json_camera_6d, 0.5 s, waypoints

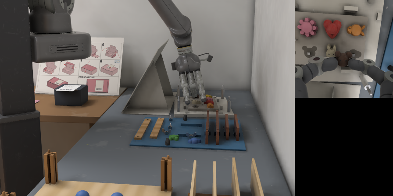R 190 -8 1712, 21 96 16, -6 17 -98, 18, tips 0 -24 158, 30 111 168, 0 18 160, -30 117 164. Base. Camera 453, -1 -97 -23
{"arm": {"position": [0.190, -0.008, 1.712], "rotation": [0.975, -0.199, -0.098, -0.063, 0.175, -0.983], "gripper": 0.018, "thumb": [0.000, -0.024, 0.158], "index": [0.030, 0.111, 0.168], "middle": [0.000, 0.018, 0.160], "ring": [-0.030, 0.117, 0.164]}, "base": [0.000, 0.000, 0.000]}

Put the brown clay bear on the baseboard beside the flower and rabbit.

{"arm": {"position": [0.197, -0.008, 1.789], "rotation": [0.975, -0.210, -0.072, -0.032, 0.187, -0.982], "gripper": 0.004, "thumb": [0.000, -0.023, 0.157], "index": [0.030, 0.110, 0.168], "middle": [0.000, 0.016, 0.159], "ring": [-0.030, 0.117, 0.163]}, "base": [0.000, 0.000, 0.000]}
